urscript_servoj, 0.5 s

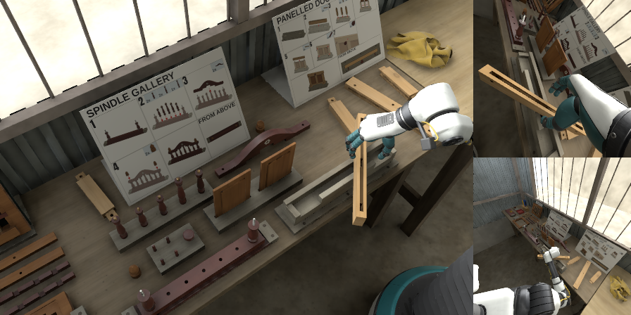R joints 1 22 122 10 -86 24, 426 -328 160, 0 1 -100, 97 -25 0, 56, tips 15 11 124, 24 82 125, 6 82 125, -10 40 66, -22 39 60. Torso joints 426. Base. Camera 819 276 1051, -5 -57 -82, -100 9 0
servoj([0.0156, 0.3858, 2.1303, 0.1712, -1.5089, 0.4171])
rq_move(107)
set_thumb([0.015, 0.011, 0.124])
set_index([0.024, 0.082, 0.125])
set_middle([0.006, 0.082, 0.125])
set_ring([-0.010, 0.040, 0.066])
set_little([-0.022, 0.039, 0.060])
set_torso([0.426])
set_base([0.000, 0.000, 0.0000])

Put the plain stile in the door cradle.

servoj([0.0209, 0.3792, 2.1139, 0.1516, -1.5041, 0.4206])
rq_move(106)
set_thumb([0.015, 0.011, 0.125])
set_index([0.024, 0.083, 0.125])
set_ring([-0.010, 0.040, 0.065])
set_little([-0.021, 0.039, 0.060])
set_base([0.000, 0.000, 0.0004])
